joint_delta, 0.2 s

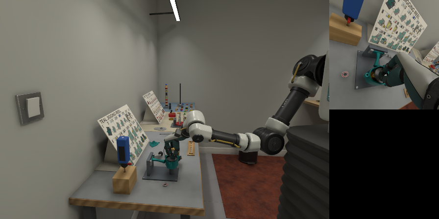R joints 27 -3 80 -32 -77 43, 572 -292 897, 3 -7 -100, 72 -69 7, 0, tips 14 36 124, 21 42 123, 6 58 126, -10 43 56, -22 42 51. Torso joints 390. Base. Camera 686 526 1300, -10 -97 -21, -99 11 -2

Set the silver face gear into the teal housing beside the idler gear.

R500500500500500500516t501493500i502517503m500508499r500498503l500498503 B500500500
